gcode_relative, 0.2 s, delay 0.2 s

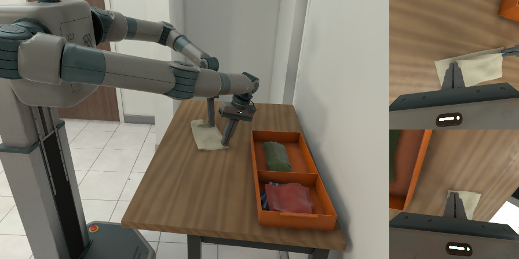R 587 181 26, -28 -3 -96, -90 -33 27, 2. L 517 360 27, 8 -21 -97, 30 -93 22, 2. Base. Camera 615 -899 625, -12 88 -45, 99 14 -1

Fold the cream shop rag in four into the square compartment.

T1 G91 G1 X-0.7 Y1.3 Z3.3 A1.0 B0.1 C-0.3 S0.3
T2 G91 G1 X-1.5 Y-0.1 Z11.0 A4.7 B2.2 C0.1 S0.0
